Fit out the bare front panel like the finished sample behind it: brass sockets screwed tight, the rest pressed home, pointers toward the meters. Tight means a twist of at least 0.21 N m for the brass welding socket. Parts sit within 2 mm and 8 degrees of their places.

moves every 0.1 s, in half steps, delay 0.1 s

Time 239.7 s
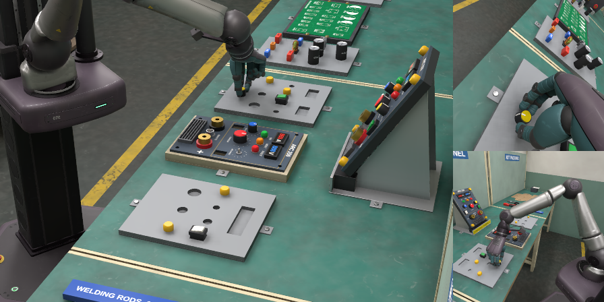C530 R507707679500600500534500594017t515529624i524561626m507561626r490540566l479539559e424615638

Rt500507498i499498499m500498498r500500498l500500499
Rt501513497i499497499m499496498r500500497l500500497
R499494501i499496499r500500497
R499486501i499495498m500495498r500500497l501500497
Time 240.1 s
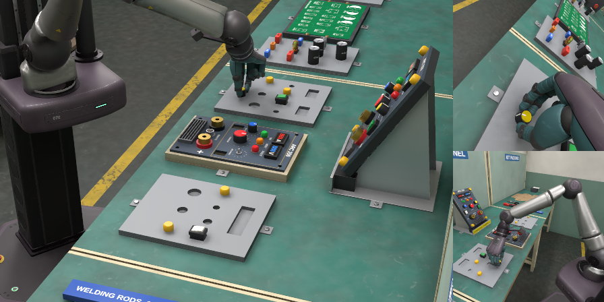C530 R507707679500600500534500594015t515531624i524561625m506561625r490540564l479539557e424616638

R497472500500504500500i499494498m500494498r500500497l501501498
R498456496500514500500r500500497l501501498
R497448483501534499500r500500497l500500498
R496448469501556499500
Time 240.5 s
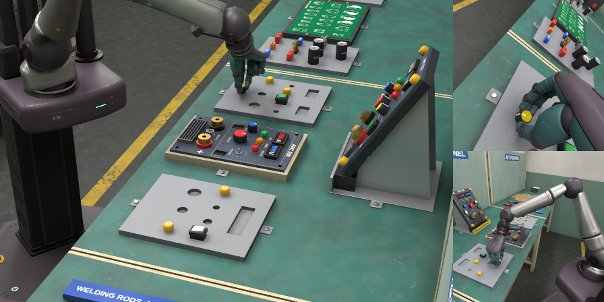C530 R507703678500600500537500593014t515531624i524561625m506560625r490540561l479540555e421612640

R495458451500574500500m500495498r500501497l500500498
R494468436500584500500
R495480427500590500500
R494486422499592499500r499501498l500501499
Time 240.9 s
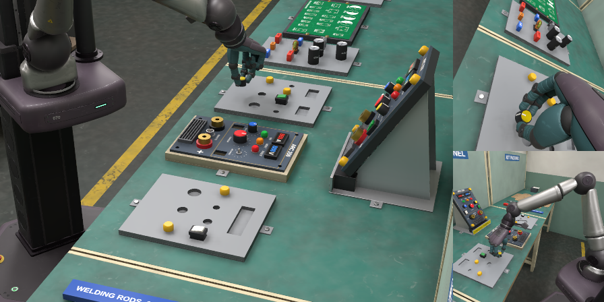C530 R507696671499600500570500571015t515531624i524561625m506560625r490541558l479540552e410604648

R494492420499592499500
R494494420499592499500
R494496420499592499500r500502499l500501499
R493498421499592499500
